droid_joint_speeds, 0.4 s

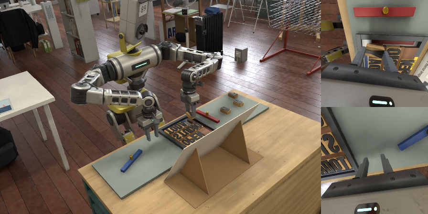R joints 104 44 -112 110 -84 75 64, 411 -172 61, -1 0 -100, 0 -100 0, 36. L joints 80 29 -79 106 83 -98 -26, 408 81 82, 0 1 -100, 98 -19 0, 50. Torso joints 381. Base. Camera 1405 -774 904, -71 48 -51, 60 79 -10

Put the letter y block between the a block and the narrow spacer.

[0.00, 0.00, 0.00, 0.00, 0.00, 0.00, 0.00, 0.68, -0.03, -0.18, -0.02, -0.09, -0.07, 0.02, 0.46, 0.62, 0.000, 0.000, 0.000, 0.000]
